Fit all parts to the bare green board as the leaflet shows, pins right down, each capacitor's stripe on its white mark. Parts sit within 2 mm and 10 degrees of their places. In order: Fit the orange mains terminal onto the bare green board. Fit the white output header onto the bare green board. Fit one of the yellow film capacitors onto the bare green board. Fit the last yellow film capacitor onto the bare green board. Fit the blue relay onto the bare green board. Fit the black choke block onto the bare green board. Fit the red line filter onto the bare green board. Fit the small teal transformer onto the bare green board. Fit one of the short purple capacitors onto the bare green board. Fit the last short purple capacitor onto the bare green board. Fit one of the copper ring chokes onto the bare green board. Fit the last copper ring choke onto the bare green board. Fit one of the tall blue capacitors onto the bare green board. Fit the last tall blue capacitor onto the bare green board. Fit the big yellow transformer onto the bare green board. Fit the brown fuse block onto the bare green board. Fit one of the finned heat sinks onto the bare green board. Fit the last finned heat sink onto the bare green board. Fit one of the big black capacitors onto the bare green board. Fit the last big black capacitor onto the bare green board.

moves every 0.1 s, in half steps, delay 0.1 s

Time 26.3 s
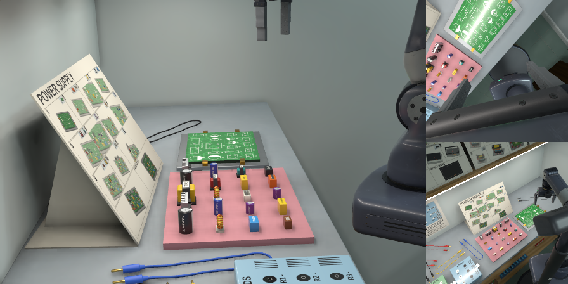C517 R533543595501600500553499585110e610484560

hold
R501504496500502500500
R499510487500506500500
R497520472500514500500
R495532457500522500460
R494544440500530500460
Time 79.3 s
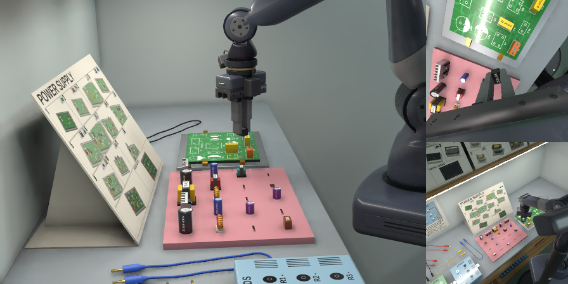C517 R511592572500600500571500570015e584488563

R466504549502446501500
R466508549501444502500
R466514547499446502500
R469520545500450500500
R475530539502458501500
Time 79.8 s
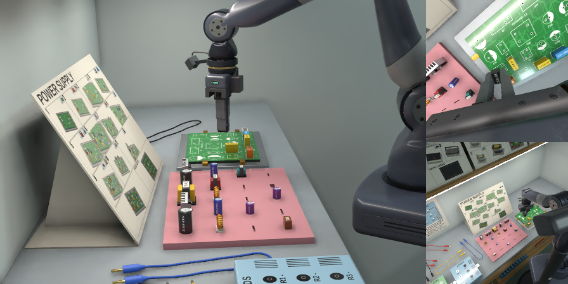C517 R502594585500600499526501597015e574492568

R482538528502468501500
R489538516502480501500
R495534509499490502500
R501522504
R502510501
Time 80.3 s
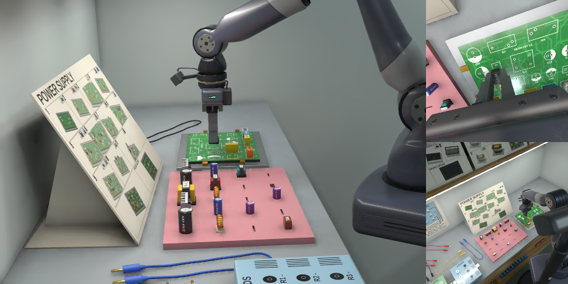C517 R497603592500600500500500600015e565497572

hold
R502500501
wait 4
R502498499
hold
hold
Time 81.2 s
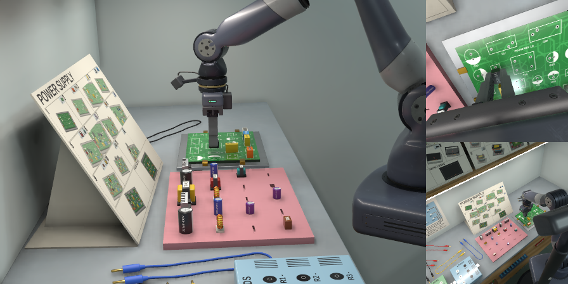C517 R497605592500600500500500600015e564498573

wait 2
R502502501
R500506500
R500508500
R502506501
R502508501
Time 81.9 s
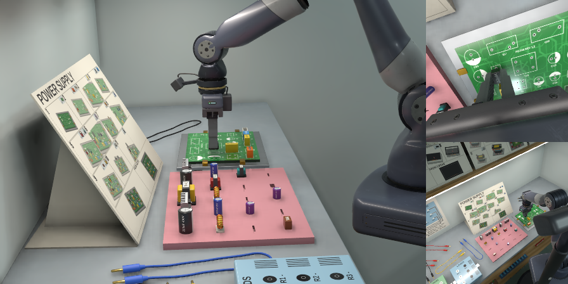C517 R497606591500600500500500600015e564498573

R502508501
R502508501
R502504501
hold
hold
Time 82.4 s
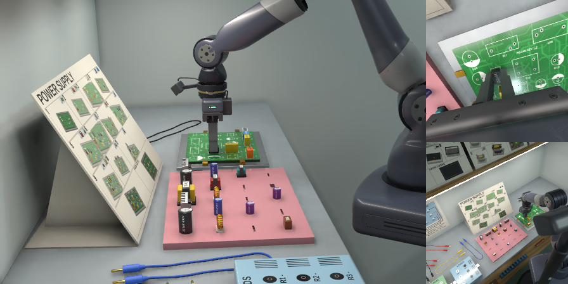C517 R497608592500600500500500600015e563499573

R502498501500500500510
R502498501500500500509
hold
hold
hold
R502490501
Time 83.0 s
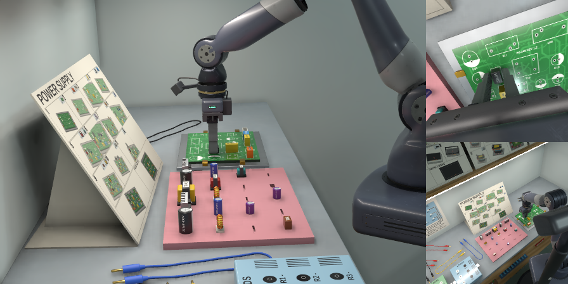C517 R497608592500600500500500600024e563499573

R502478499
R503460497500504500500
R503448490500508500500
R503452476500518500500
R502464461500530500509
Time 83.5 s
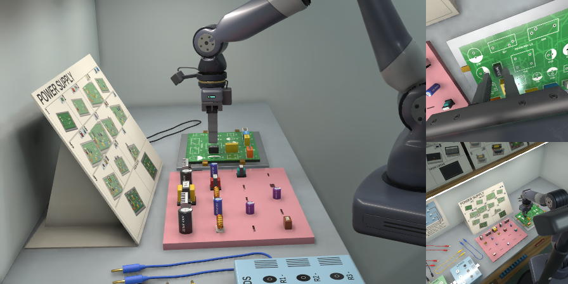C517 R497601591500600500503500600024e566496572

R502474447500542500500
R502482438498550499500
R502488432498554499500
R503492430500554500500
R501494428500554500500
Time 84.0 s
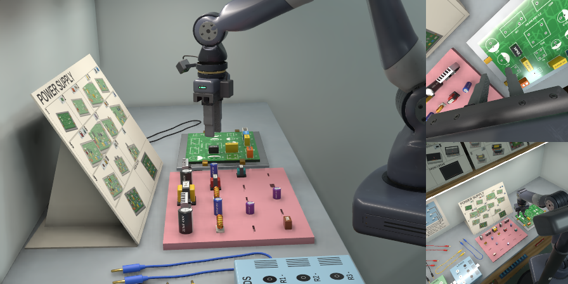C517 R497594576500600500541500591033e570494565

R501496428498556499500
R503498430498556499500
R502498432498556499500
R503500430498556499500
R503502430498556499500
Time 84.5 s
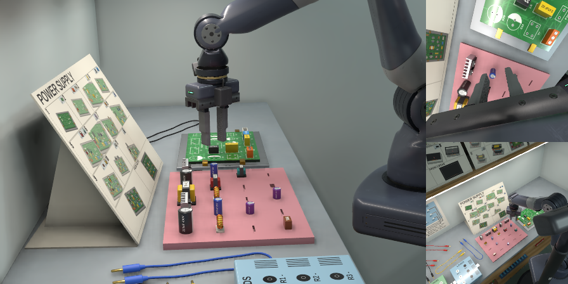C517 R497594556500600500581500558033e571493558

R502504434500554500500
R500506438500550500500
R502510447498542499500
R502514461498532501500
R501516475499522502500
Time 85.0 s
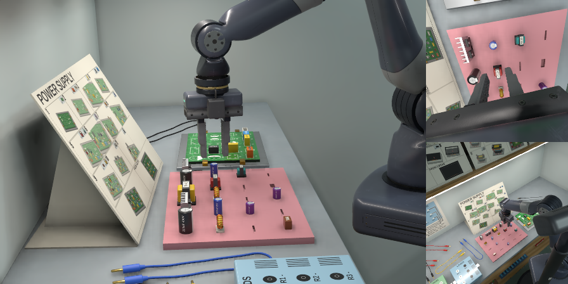C517 R497595539500600500599499514033e569494552

R502514486500512500500
R501508496
R502502501
hold
hold
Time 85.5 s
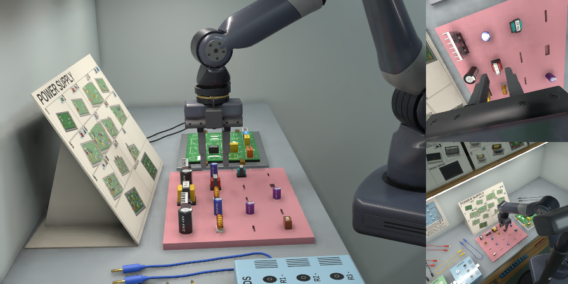C517 R497599535500600500600500503033e568495550

R501510502
R501522502
R501532502
R501532502
R501528502
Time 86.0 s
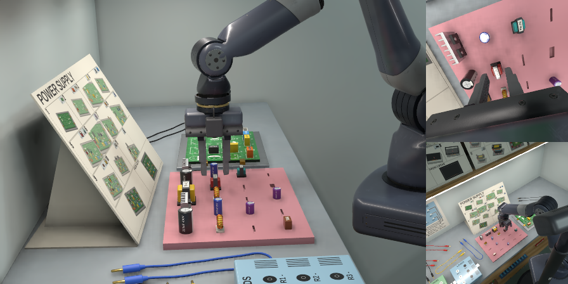C517 R496604535500600500600500503033e566497550

R501520502
R501512502
R502506501
R502502501
hold
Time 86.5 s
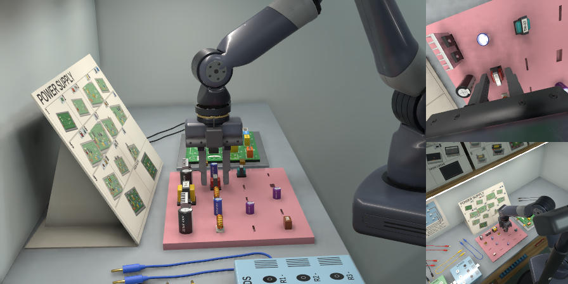C517 R496608535500600500600500503033e563498549

R502498501500500500467
hold
hold
hold
hold
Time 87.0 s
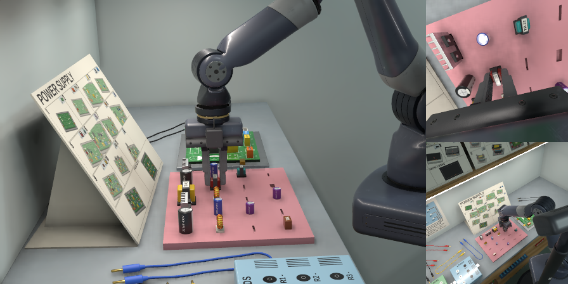C517 R496608535500600500600500503019e563498549

R501490502
R501476502
R504456507
R506442514
R511440536
R515446558
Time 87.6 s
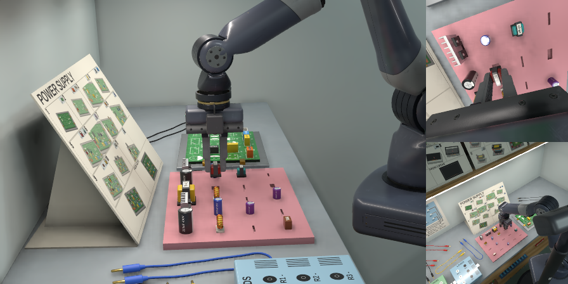C517 R497600537500600500600500503019e567495551

R519462580500502500500
R524476594
R526490601
R526498601502502501500
R524510602
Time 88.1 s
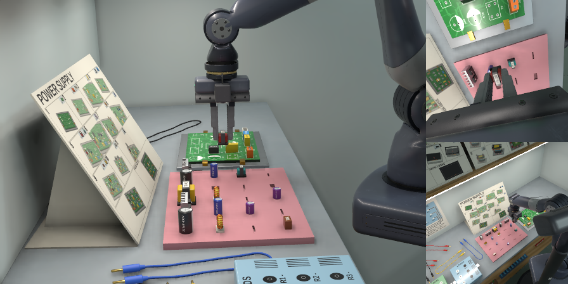C517 R502591558500600500600500502019e577491559

R524520596500502500500
R520534578
R514546556
R507546533
R505536514
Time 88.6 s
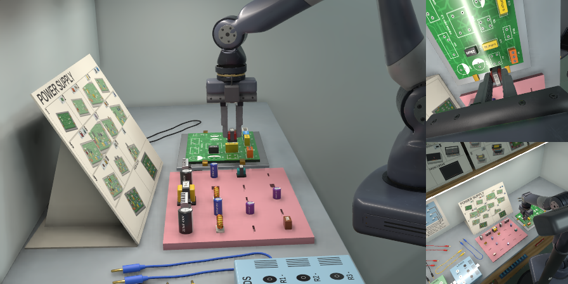C517 R508598581500600499600500501019e576491567

R503522503
R502512501
hold
hold
hold
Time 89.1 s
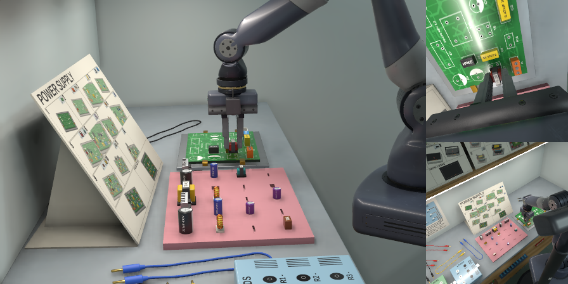C517 R508604582500600500600500501019e573493568

R500500500
R499502502
R499504502
R499506502
R502508501
R502508501
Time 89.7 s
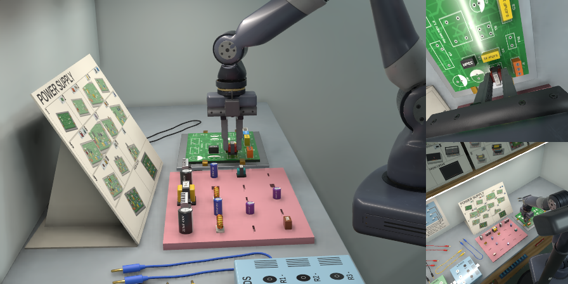C517 R508606583500600500600500501019e572493568

R502508501
R502508501
R502504501
hold
hold
R502502501500502500510
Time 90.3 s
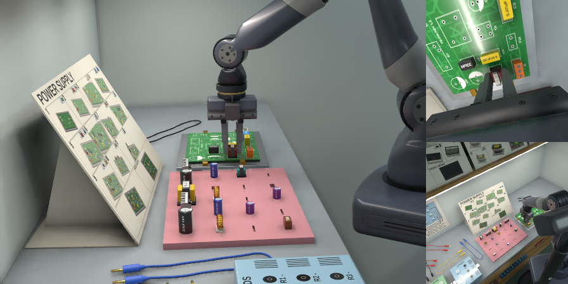C517 R508607583500600500600500501019e571494568

R502502501500502500508
hold
hold
R502492501
R502482501
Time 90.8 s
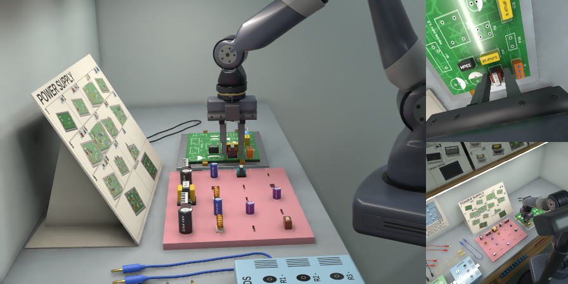C517 R508608583500600500600500500027e571494568

R501466496
R503450488
R506444471500498500505
R507454444
R510468420500498500500
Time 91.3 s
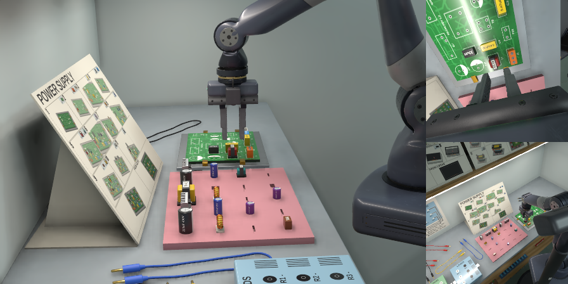C517 R508597578500600500600500501031e577491566

R512486404500498500500
R511500406
R510512420498498499500
R507518444
R504522470
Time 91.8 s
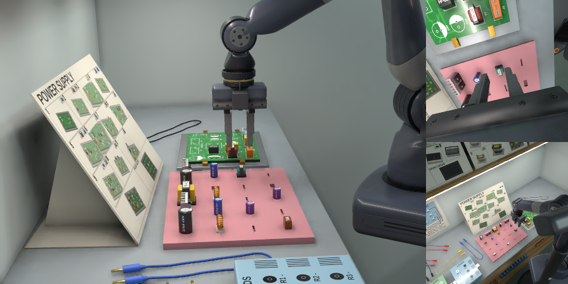C517 R510596554500600500600500503032e581489558

R503516490
hold
R502502501
R501500502
hold
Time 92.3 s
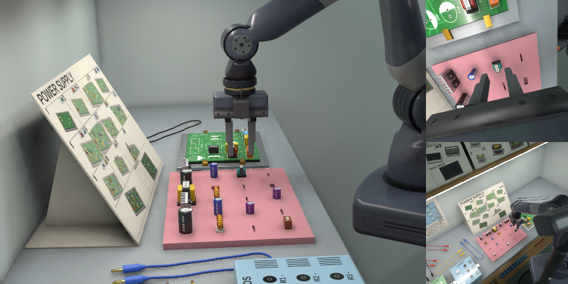C517 R511599552500600500600500503032e579490557

hold
R502510501
R502522501502498501500
R502532501
R502534501500500500500
R501528502
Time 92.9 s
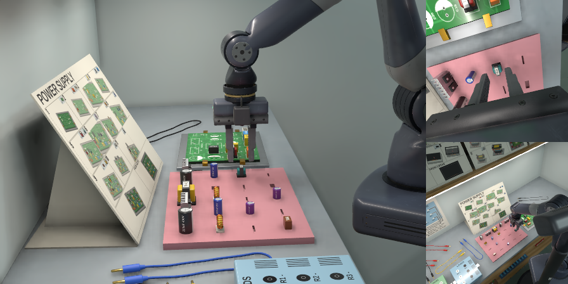C517 R511603552500600501600500504032e577491557

R501520502
R502512501
R502508501500500500468
hold
hold
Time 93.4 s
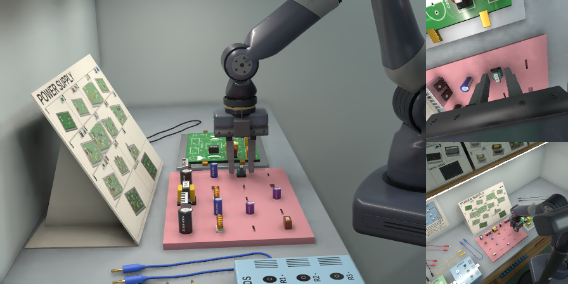C517 R511608552500600501600500503026e573492557

hold
R502496501
R502486501
R501474502
R502454509500494500500
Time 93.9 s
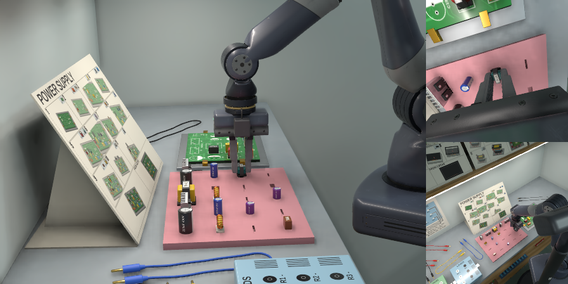C517 R511607552500600501600500503017e574492557

R502440517500484500500
R500444531500472500500
R498456545500462500500
R499470558500452500500
R499480564502444501500
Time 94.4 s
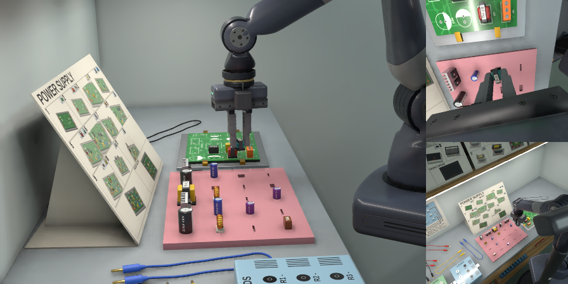C517 R510594558500600500597500523017e581489559

R498488568502440501500
R498492568500440500500
R498496568500440500500
R498498568502440501500
R498502568502440501500
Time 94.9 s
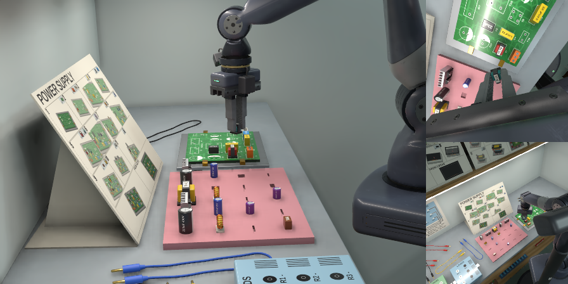C517 R510591576500600500571500571017e582489564

R498506566502440501500
R498512566500440500500
R499518564500444500500
R499528558502450501500
R497536547502458501500
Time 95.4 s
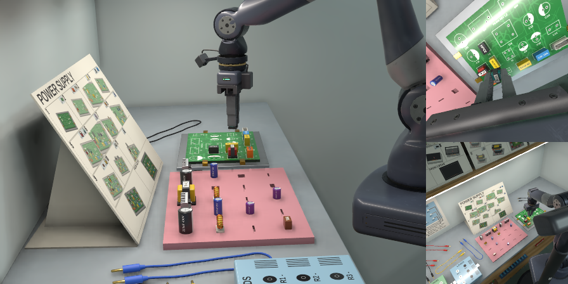C517 R509594594500600499522501598017e578491571

R498542531502472501500
R500540515500488500500
R503528505500496500500
R502512501
R502504501
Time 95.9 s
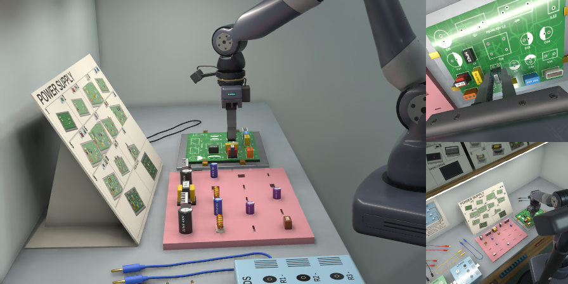C517 R508604602500600500500500600017e571495576

R502500501
hold
hold
hold
R502502499
R502506499
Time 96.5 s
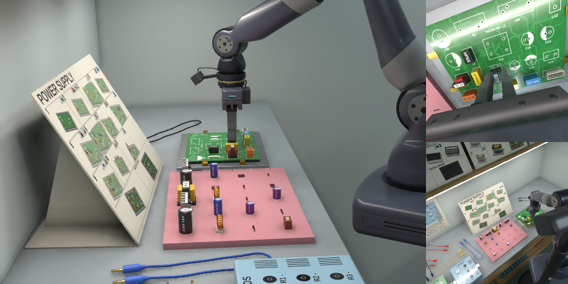C517 R508605602500600500500500600017e571495576

R502508501
R502506501
R502506501
R502508501
R502508501
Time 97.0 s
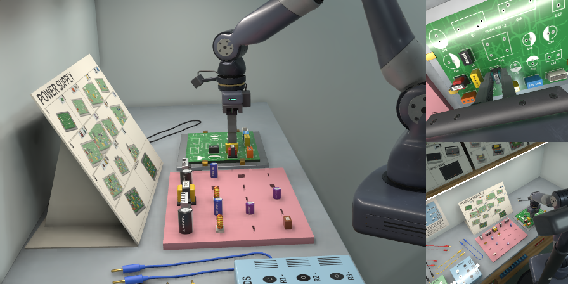C517 R508607602500600500500500600017e570495576

R502506501
hold
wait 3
R502500501500500500510
R502500501500500500509
hold
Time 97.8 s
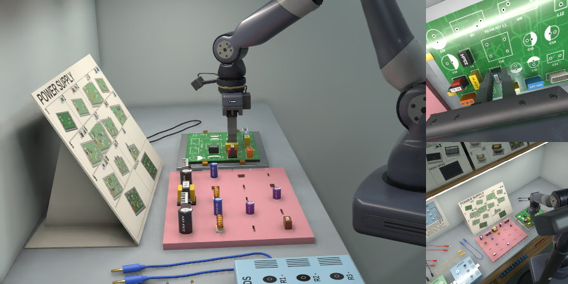C517 R509608602500600500500500600019e570496576

hold
R502492499
R502482499
R502468492500496500500
R506452479500492500500
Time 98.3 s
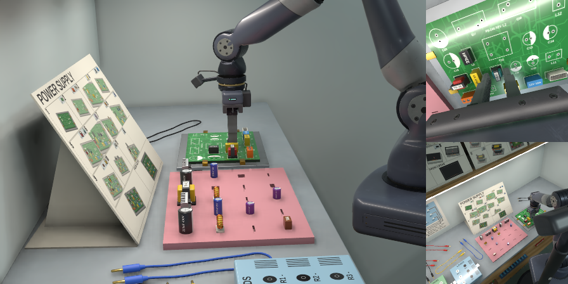C517 R509605601500600500500500600026e570495576

R514448450500482500500
R521458417500468500500
R525472393500458500503
R527482379500454500500
R529488373498452499500
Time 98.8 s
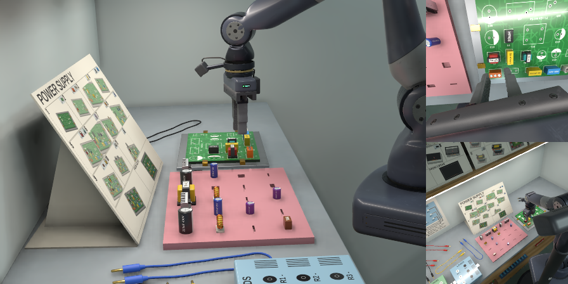C517 R513595581500600501473499596029e581489567

R531494372498452499500
R532498370498452499500
R529498371498452499500
R529502371498450499500
R528506375498452501500
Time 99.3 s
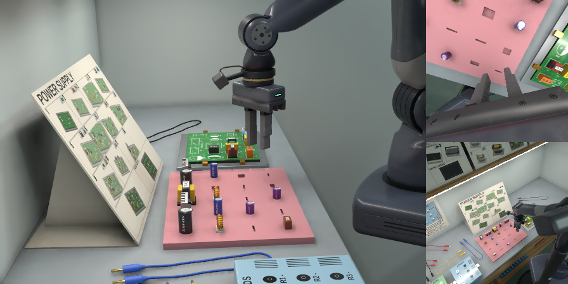C517 R520594546500600501433499574029e589487557

R525508387498458501500
R522512406498466499500
R517518432498474499500
R508520463498484499500
R504514487498494499500
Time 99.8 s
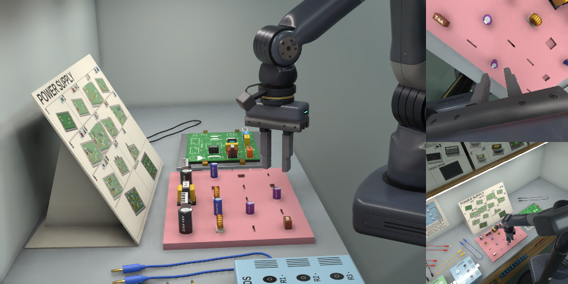C517 R526597521500600501413499549029e588487550

R502506494
hold
R501500502
hold
R501506502
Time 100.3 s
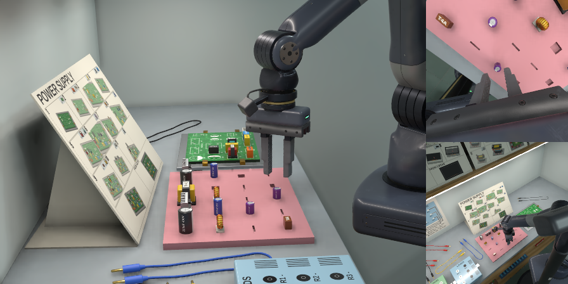C517 R526599519500600500412500548029e587488548

R499516504500498500500
R499526504
R499532504
R501532502
R502524501
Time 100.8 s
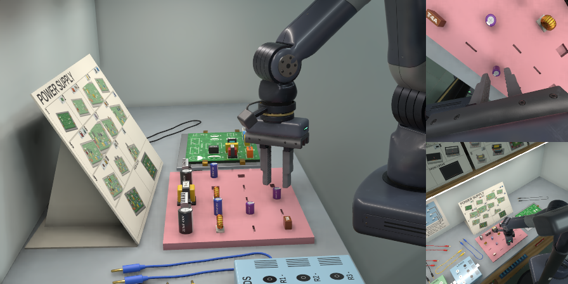C517 R526605520500600500412500547029e584489547

R502516501
R501508502
R501504502
hold
hold
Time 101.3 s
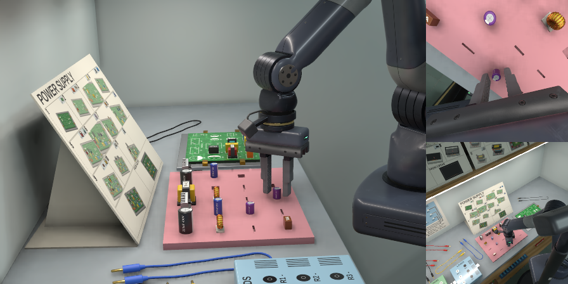C517 R526609520500600500412500547029e581490546

R500498500500500500471
hold
R501498502
hold
hold
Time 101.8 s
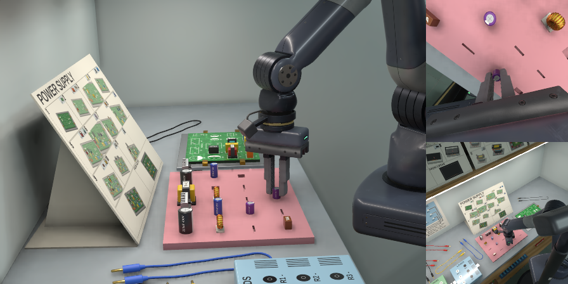C517 R526608520500600500412500547015e581490546

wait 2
R502488501
R501476502
R499456512
R497444526
R491444554
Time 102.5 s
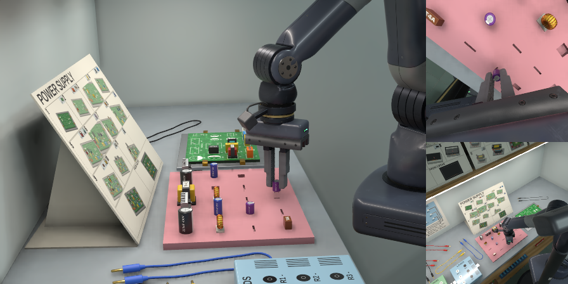C517 R526603521500600500412500547014e584489548

R486454581
R482468595
R481480600
R481486607502502501500
R481492609
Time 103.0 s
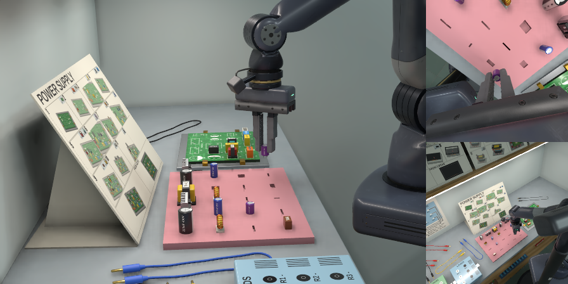C517 R522592541500600499412500547014e591486556

R481496609
R481498609
R481500607502502501500
R481502609
R479506608
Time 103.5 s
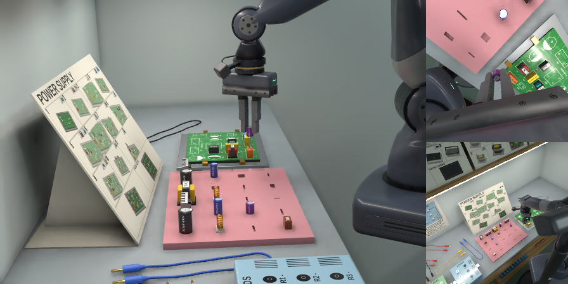C517 R516591571500600499412500548014e588487562

R479508606
R480512604502502501500
R480520604
R483532593
R487542579
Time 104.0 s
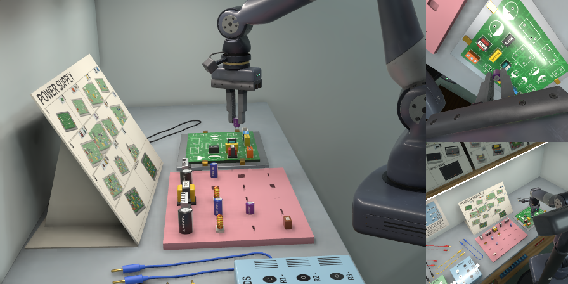C517 R511594599500600499413500549014e578491572

R491542547
R496538524
R498524508
R502512501
hold
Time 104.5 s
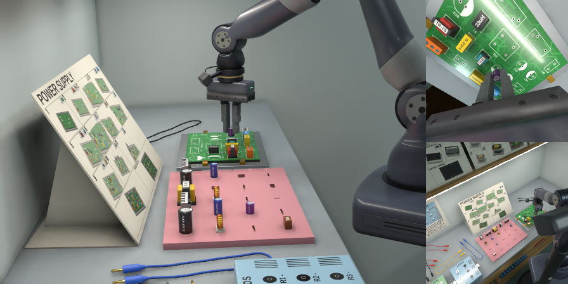C517 R508604611500600500413500549014e570496580

hold
R500500500
hold
hold
R502500501
R504502501
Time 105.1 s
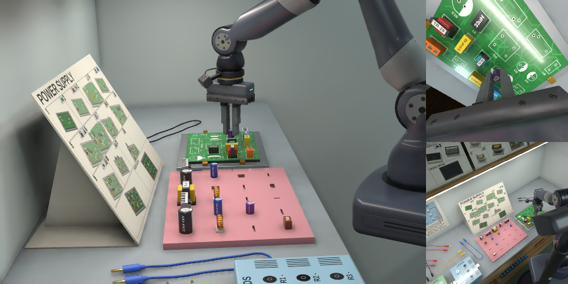C517 R508605611500600500413500549014e570496580

R504506501
R502508501
R502508499
R502508499
R502508501
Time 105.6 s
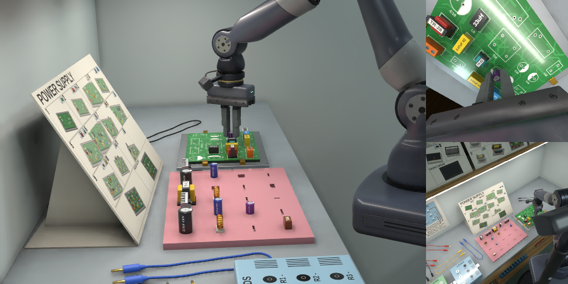C517 R509606611500600500413500549014e569497580

R502508501
R502506501
hold
hold
R502500501
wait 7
R502498501500500500510
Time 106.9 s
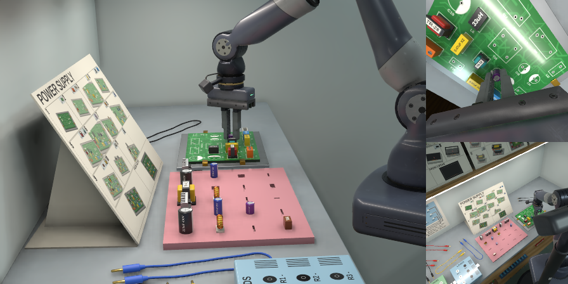C517 R509608611500600500413500549014e569497581

R502498501500500500509
hold
hold
hold
R500488500
R501476496
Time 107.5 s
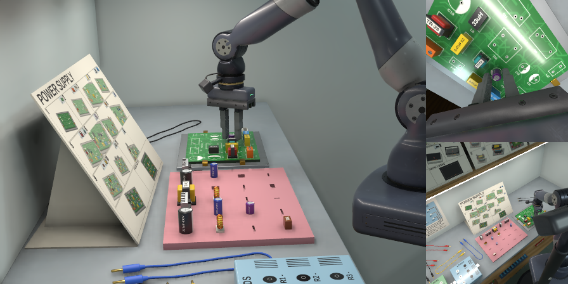C517 R509608611500600500413500549023e569497581

R503460490
R503452476
R504456447
R506466419500500500505
R505478398
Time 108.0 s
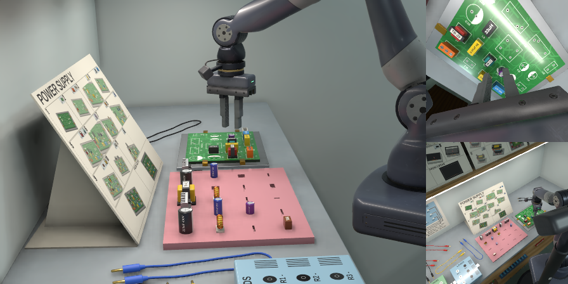C517 R509598605500600500413500549023e574493576

R505486391
R505490390498498499500
R507494390
R505496390
R505496390
